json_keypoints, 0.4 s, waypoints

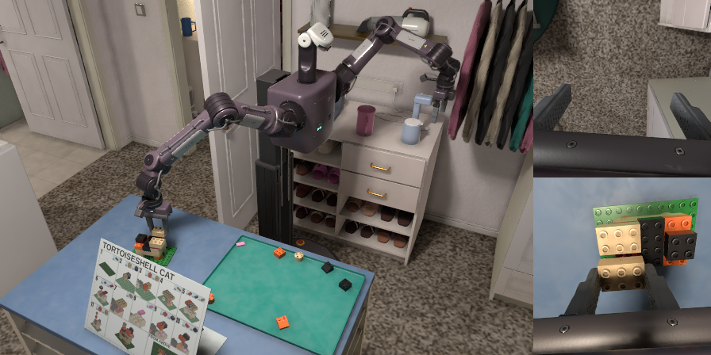R -170 -676 955, 0 1 -100, -93 -37 -1, 46. L 491 322 1168, 0 0 -100, 0 100 0, 110. Base. Camera 883 -1458 2036, -48 67 -57, 82 57 -3
{"right": {"points": [-170.4, -676.5, 1075.3, -139.1, -663.4, 955.6, -200.6, -688.1, 955.1]}, "left": {"points": [491.1, 322.5, 1287.8, 491.2, 387.2, 1167.7, 491.0, 257.2, 1168.0]}, "base": [0.0, 0.0, 0.000]}

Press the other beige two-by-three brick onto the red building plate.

{"right": {"points": [-170.1, -677.8, 1057.3, -143.2, -666.5, 937.5, -195.9, -687.6, 937.1]}, "left": {"points": [491.5, 322.4, 1287.7, 491.6, 387.2, 1167.6, 491.5, 257.2, 1167.8]}, "base": [-0.1, 0.0, 0.000]}
